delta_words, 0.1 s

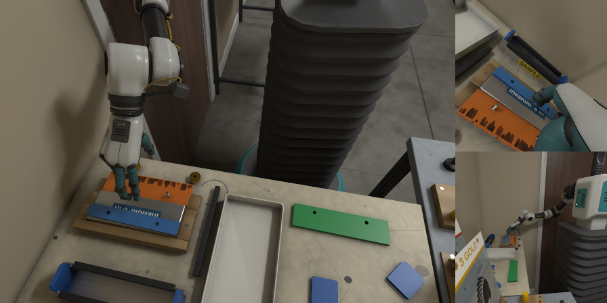R -193 525 312, -1 100 0, -19 0 -98, 96, tips 15 -10 124, 24 103 125, 6 104 125, -10 40 66, -21 39 59. Base. Camera 610, -2 82 57, 100 2 0

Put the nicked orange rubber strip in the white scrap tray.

R right 1 up 1 away 4 tipaway 2 ccw 9 tipleft 6 close 22t500514501i500487500m500488500r500500500l500500500 B500500500
